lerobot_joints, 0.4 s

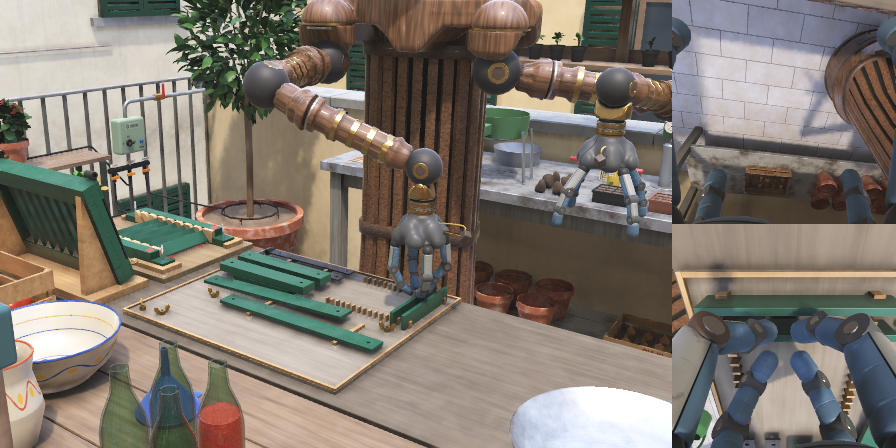R joints 1 91 -112 95 89 -68 153, 541 180 66, -1 0 -100, 51 -86 0, 26, tips 0 -22 179, 22 0 179, 0 23 179, -22 0 179. L joints 105 81 -83 131 88 -101 154, 396 551 243, 0 0 -100, 63 -77 0, 195, tips 0 110 179, 110 0 179, 0 -110 179, -110 0 179. Torso joints 397. Base. Camera 2086 582 728, -89 -35 -31, -37 93 1
{"right_j1.pos": 0.7, "right_j2.pos": 90.6, "right_j3.pos": -111.7, "right_j4.pos": 95.1, "right_j5.pos": 88.8, "right_j6.pos": -68.3, "right_j7.pos": 153.5, "right_grip.pos": 13, "right_thumb_x.pos": 0.0, "right_thumb_y.pos": -22.4, "right_thumb_z.pos": 178.7, "right_index_x.pos": 22.4, "right_index_y.pos": -0.3, "right_index_z.pos": 178.9, "right_middle_x.pos": -0.2, "right_middle_y.pos": 22.7, "right_middle_z.pos": 178.6, "right_ring_x.pos": -22.2, "right_ring_y.pos": 0.4, "right_ring_z.pos": 178.6, "left_j1.pos": 104.8, "left_j2.pos": 81.3, "left_j3.pos": -83.0, "left_j4.pos": 130.5, "left_j5.pos": 87.6, "left_j6.pos": -101.1, "left_j7.pos": 154.3, "left_grip.pos": 100, "left_thumb_x.pos": 0.0, "left_thumb_y.pos": 109.7, "left_thumb_z.pos": 178.8, "left_index_x.pos": 109.8, "left_index_y.pos": 0.0, "left_index_z.pos": 178.8, "left_middle_x.pos": 0.0, "left_middle_y.pos": -109.7, "left_middle_z.pos": 178.8, "left_ring_x.pos": -109.8, "left_ring_y.pos": 0.0, "left_ring_z.pos": 178.8, "t1.pos": 397.3, "forward.pos": 0.0, "left.pos": 0.0, "turn_left.pos": 0.0}

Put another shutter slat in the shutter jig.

{"right_j1.pos": 0.3, "right_j2.pos": 89.3, "right_j3.pos": -113.1, "right_j4.pos": 94.2, "right_j5.pos": 87.4, "right_j6.pos": -66.9, "right_j7.pos": 153.6, "right_grip.pos": 13, "right_thumb_x.pos": 0.0, "right_thumb_y.pos": -22.5, "right_thumb_z.pos": 178.7, "right_index_x.pos": 22.4, "right_index_y.pos": -0.2, "right_index_z.pos": 179.0, "right_middle_x.pos": 0.0, "right_middle_y.pos": 22.2, "right_middle_z.pos": 178.7, "right_ring_x.pos": -21.9, "right_ring_y.pos": 0.0, "right_ring_z.pos": 178.6, "left_j1.pos": 104.9, "left_j2.pos": 81.1, "left_j3.pos": -83.3, "left_j4.pos": 130.6, "left_j5.pos": 87.3, "left_j6.pos": -100.9, "left_j7.pos": 154.3, "left_grip.pos": 100, "left_thumb_x.pos": 0.0, "left_thumb_y.pos": 109.7, "left_thumb_z.pos": 178.8, "left_index_x.pos": 109.8, "left_index_y.pos": 0.0, "left_index_z.pos": 178.8, "left_middle_x.pos": 0.0, "left_middle_y.pos": -109.7, "left_middle_z.pos": 178.8, "left_ring_x.pos": -109.8, "left_ring_y.pos": 0.0, "left_ring_z.pos": 178.8, "t1.pos": 400.0, "forward.pos": 0.1, "left.pos": -0.1, "turn_left.pos": 0.0}
